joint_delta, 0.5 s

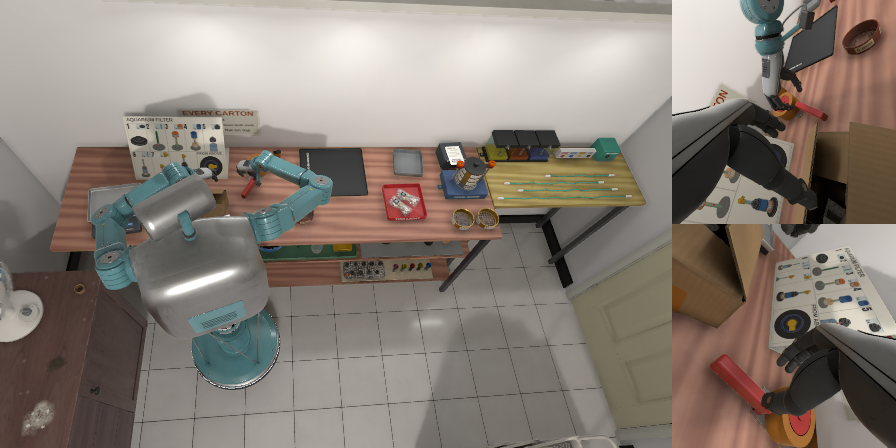R joints 50 60 -64 101 63 -44 -8, 495 -285 115, 12 -12 -98, 71 70 0, 42, tips 15 18 125, 21 75 126, 4 76 125. L joints 65 9 -70 98 48 -73 14, 435 -90 211, 10 5 -99, -45 89 0, 91, tips 15 6 125, 21 -100 126, 4 -100 125. Torso joints 427. Base. Camera -650 -74 1734, 42 -26 -87, -38 -92 10

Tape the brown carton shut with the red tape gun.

R467462468426463569504499t500500500i500500500m500500500 L500500500500500500500501t500500500i500500500m500500500
